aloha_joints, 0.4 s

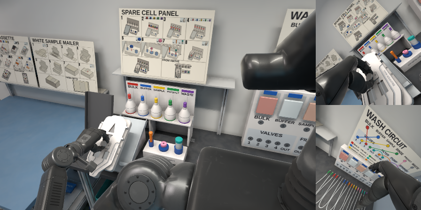R joints 110 44 -58 97 -100 110 -132, 446 -227 1346, 0 0 -100, 100 0 0, 96, tips 15 -12 123, 21 106 124, 4 106 125, -13 107 122, -28 104 102. L joints -39 32 57 113 96 -44 -49, 299 543 996, 59 1 -81, -81 9 -58, 13, tips 15 -32 124, 24 -60 126, 7 -60 126, -10 -42 56, -22 -42 51. Torso joints 363. Base. Camera -209 125 1567, 80 28 -53, 32 -95 -2
[-0.684, 0.565, 1.001, 1.964, 1.674, -0.769, -0.851, 0.13, 0.015, -0.032, 0.124, 0.024, -0.060, 0.126, 0.007, -0.060, 0.126, -0.010, -0.042, 0.056, -0.022, -0.042, 0.051, 1.913, 0.775, -1.015, 1.699, -1.753, 1.927, -2.310, 1.00, 0.015, -0.012, 0.123, 0.021, 0.106, 0.124, 0.004, 0.106, 0.125, -0.013, 0.107, 0.122, -0.028, 0.104, 0.102, 0.363, 0.000, 0.000, 0.000]

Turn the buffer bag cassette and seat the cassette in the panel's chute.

[-0.551, 0.770, 0.739, 1.900, 1.406, -0.646, -0.545, 0.00, 0.018, -0.056, 0.114, 0.021, -0.046, 0.121, 0.005, -0.046, 0.119, -0.010, -0.043, 0.056, -0.021, -0.042, 0.050, 1.913, 0.777, -1.015, 1.701, -1.752, 1.927, -2.309, 1.00, 0.015, -0.012, 0.123, 0.021, 0.106, 0.124, 0.004, 0.106, 0.125, -0.013, 0.107, 0.122, -0.028, 0.104, 0.102, 0.363, 0.000, 0.000, 0.000]
